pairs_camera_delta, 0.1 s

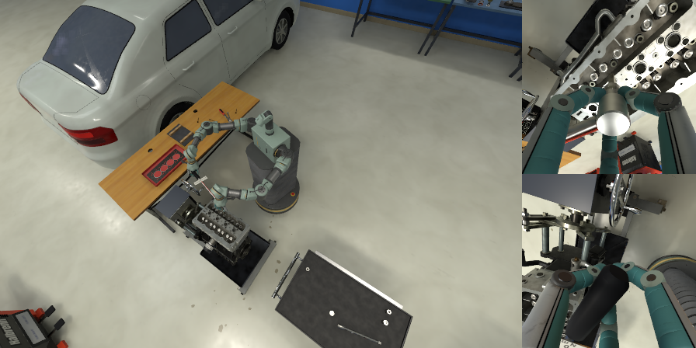R -542 5 1783, -8 65 75, 76 -45 47, 5, tips 0 -10 146, 9 5 147, -9 5 146. L -282 250 1594, -1 61 79, 65 61 -45, 15, tips 0 21 146, 12 -5 145, -11 -6 145. Base. Camera 2515, -9 -49 -87

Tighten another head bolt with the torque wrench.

R: position x=+0 y=-1 z=-1 rotation rx=-0.1 ry=+0.2 rz=+0.1 grip=-3 thumb thumb_x=+0 thumb_y=+3 thumb_z=-1 index index_x=+0 index_y=+0 index_z=+0 middle middle_x=+0 middle_y=-5 middle_z=-1 | L: position x=+0 y=-1 z=-1 rotation rx=-0.1 ry=+0.0 rz=-0.2 grip=+11 thumb thumb_x=+0 thumb_y=-35 thumb_z=-24 index index_x=-31 index_y=+25 index_z=-33 middle middle_x=+24 middle_y=+22 middle_z=-22 | base forward=-4 left=-2 turn_left=+0.0
